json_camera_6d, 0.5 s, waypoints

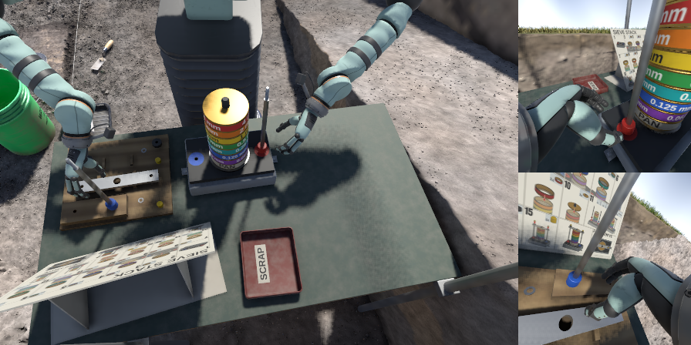R -438 31 844, 15 57 80, -45 76 -46, 55, tips 13 6 105, 17 73 105, 3 73 105. L 57 -92 880, -74 31 60, 0 -89 46, 49, tips 12 -9 104, 18 -71 105, 3 -70 105. Base. Camera 1587, 4 -46 -89
{"right": {"position": [-0.438, 0.031, 0.844], "rotation": [0.879, 0.291, -0.377, -0.451, 0.765, -0.461], "gripper": 0.055, "thumb": [0.013, 0.006, 0.105], "index": [0.017, 0.073, 0.105], "middle": [0.003, 0.073, 0.105]}, "left": {"position": [0.057, -0.092, 0.880], "rotation": [-0.677, -0.340, -0.653, 0.001, -0.887, 0.461], "gripper": 0.049, "thumb": [0.012, -0.009, 0.104], "index": [0.018, -0.071, 0.105], "middle": [0.003, -0.070, 0.105]}, "base": [0.000, 0.000, 0.000]}

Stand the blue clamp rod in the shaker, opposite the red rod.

{"right": {"position": [-0.415, 0.053, 0.843], "rotation": [0.801, 0.378, -0.464, -0.571, 0.716, -0.401], "gripper": 0.055, "thumb": [0.013, 0.005, 0.105], "index": [0.017, 0.073, 0.105], "middle": [0.003, 0.073, 0.105]}, "left": {"position": [0.057, -0.092, 0.880], "rotation": [-0.676, -0.341, -0.654, 0.001, -0.887, 0.461], "gripper": 0.050, "thumb": [0.012, -0.009, 0.104], "index": [0.017, -0.071, 0.105], "middle": [0.003, -0.070, 0.105]}, "base": [0.000, 0.000, 0.000]}
